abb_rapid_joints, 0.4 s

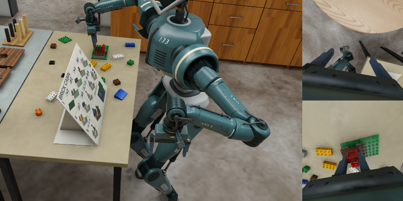R joints 102 110 -115 100 -95 84 15, 231 -579 852, -11 5 -99, -40 -92 0, 31. L joints -47 68 60 134 86 -108 92, 249 419 958, -1 0 -100, 92 -40 -1, 110. Torso joints 376. Base. Camera 673 1015 1802, -37 -67 -64, -91 41 10
T_ROB_R: MoveAbsJ [102.3,109.8,-114.8,99.9,-94.7,84.2,14.8], vmax, fine, tool0;
T_ROB_R: g_MoveTo 30.7;
T_ROB_L: MoveAbsJ [-47.4,68.0,60.0,133.9,86.3,-108.0,91.9], vmax, fine, tool0;
T_ROB_L: g_MoveTo 110.0;
Set_torso [376.4];
Set_base [0.0,0.0,0.0];

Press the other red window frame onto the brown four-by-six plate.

T_ROB_R: MoveAbsJ [102.2,109.3,-117.1,98.9,-94.6,81.7,14.6], vmax, fine, tool0;
T_ROB_R: g_MoveTo 20.9;
T_ROB_L: MoveAbsJ [-47.3,68.2,60.3,133.8,86.7,-108.4,92.0], vmax, fine, tool0;
Set_torso [374.4];
Set_base [0.0,-0.2,0.0];
